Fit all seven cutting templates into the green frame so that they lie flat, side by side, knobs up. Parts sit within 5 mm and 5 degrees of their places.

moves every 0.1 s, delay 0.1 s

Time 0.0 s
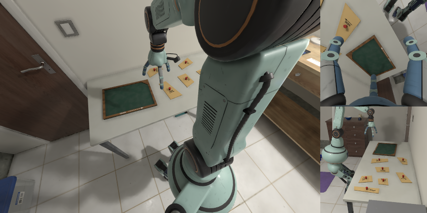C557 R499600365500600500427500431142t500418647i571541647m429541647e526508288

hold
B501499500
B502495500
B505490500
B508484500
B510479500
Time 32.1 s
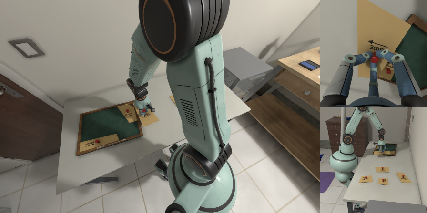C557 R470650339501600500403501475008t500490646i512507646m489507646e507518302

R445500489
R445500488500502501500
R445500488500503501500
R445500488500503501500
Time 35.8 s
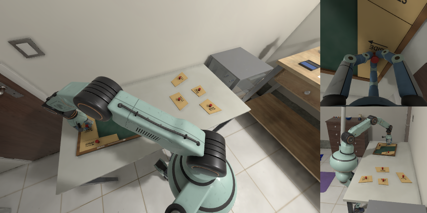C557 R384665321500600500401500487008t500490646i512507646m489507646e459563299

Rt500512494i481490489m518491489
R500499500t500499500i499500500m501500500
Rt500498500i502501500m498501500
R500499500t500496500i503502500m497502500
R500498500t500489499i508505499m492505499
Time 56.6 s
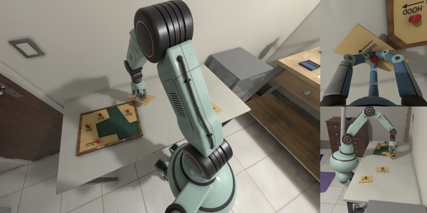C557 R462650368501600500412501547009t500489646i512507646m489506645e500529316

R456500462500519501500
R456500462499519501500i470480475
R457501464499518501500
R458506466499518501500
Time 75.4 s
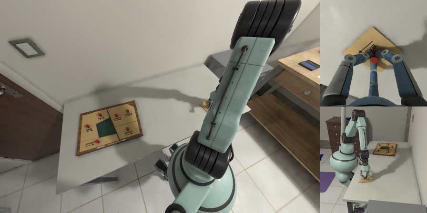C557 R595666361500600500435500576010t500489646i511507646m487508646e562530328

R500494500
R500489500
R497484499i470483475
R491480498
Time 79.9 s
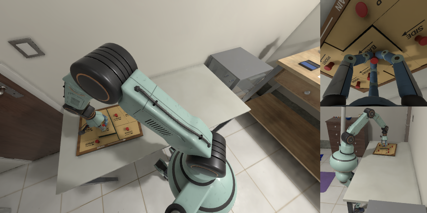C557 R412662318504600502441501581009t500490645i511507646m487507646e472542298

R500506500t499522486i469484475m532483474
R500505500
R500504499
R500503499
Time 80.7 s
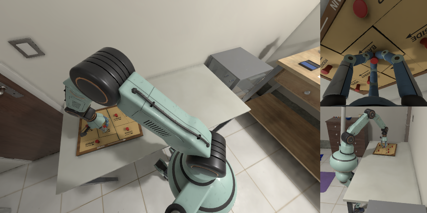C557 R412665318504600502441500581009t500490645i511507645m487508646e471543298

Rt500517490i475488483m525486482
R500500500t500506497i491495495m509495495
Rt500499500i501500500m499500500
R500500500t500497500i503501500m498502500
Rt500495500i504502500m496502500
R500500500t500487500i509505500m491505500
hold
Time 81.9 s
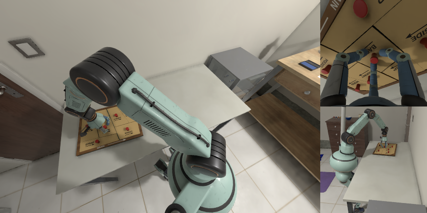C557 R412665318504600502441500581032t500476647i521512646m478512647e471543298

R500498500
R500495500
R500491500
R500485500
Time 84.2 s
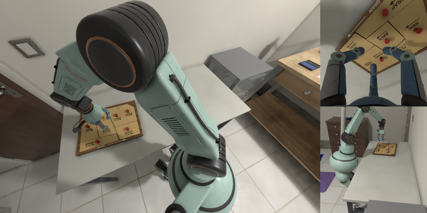C557 R424637314504600502441500581049t500467647i528516647m472516646e489524292

done
